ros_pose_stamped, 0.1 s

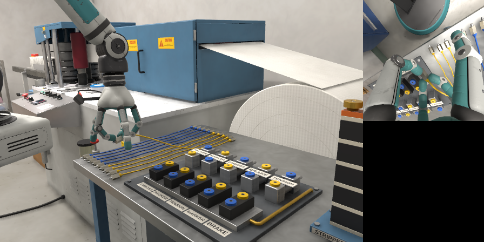R 316 -179 924, -10 -8 -99, 96 -26 -8, 20, tips 0 -17 132, 89 -29 145, 12 14 133, -12 14 133, -89 -29 145. Base. Camera -289 -756 1189, 82 50 -26, 51 -86 -3
pose: {position: {x: 0.3156, y: -0.1789, z: 0.9236}, orientation: {x: -0.790, y: -0.609, z: 0.065, w: 0.002}}
gripper: {position: 0.0199}
thumb: {thumb_x: 0.0000, thumb_y: -0.0170, thumb_z: 0.1315}
index: {index_x: 0.0889, index_y: -0.0291, index_z: 0.1450}
middle: {middle_x: 0.0121, middle_y: 0.0138, middle_z: 0.1327}
ring: {ring_x: -0.0123, ring_y: 0.0139, ring_z: 0.1329}
little: {little_x: -0.0888, little_y: -0.0291, little_z: 0.1451}
base: {forward: 0.0000, left: 0.0000, turn_left: 0.000}

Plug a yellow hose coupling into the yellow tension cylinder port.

pose: {position: {x: 0.3171, y: -0.1885, z: 0.9843}, orientation: {x: -0.779, y: -0.626, z: 0.039, w: -0.024}}
gripper: {position: 0.0052}
thumb: {thumb_x: 0.0000, thumb_y: -0.0123, thumb_z: 0.1285}
index: {index_x: 0.0896, index_y: -0.0292, index_z: 0.1451}
middle: {middle_x: 0.0072, middle_y: 0.0098, middle_z: 0.1290}
ring: {ring_x: -0.0073, ring_y: 0.0099, ring_z: 0.1292}
little: {little_x: -0.0896, little_y: -0.0292, little_z: 0.1451}
base: {forward: -0.0002, left: 0.0002, turn_left: 0.000}
